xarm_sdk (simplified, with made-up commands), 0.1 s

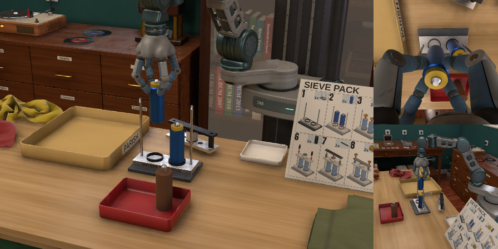R 613 -163 257, -1 1 -100, 57 82 0, 37, tips 0 -28 156, 28 0 156, 0 28 156, -27 0 156. Base. Camera 1859 668 777, -79 -46 -39, -51 86 1
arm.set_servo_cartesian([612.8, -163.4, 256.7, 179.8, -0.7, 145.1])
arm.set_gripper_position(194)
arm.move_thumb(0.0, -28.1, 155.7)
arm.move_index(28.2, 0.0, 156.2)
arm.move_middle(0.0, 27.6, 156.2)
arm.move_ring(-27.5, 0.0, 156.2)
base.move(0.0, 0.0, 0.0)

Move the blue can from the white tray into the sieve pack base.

arm.set_servo_cartesian([623.9, -165.5, 247.4, 179.7, -0.2, 145.3])
arm.set_gripper_position(115)
arm.move_thumb(0.0, -0.9, 141.2)
arm.move_index(-13.3, 0.0, 129.5)
arm.move_middle(0.0, -13.0, 129.5)
arm.move_ring(13.0, 0.0, 129.5)
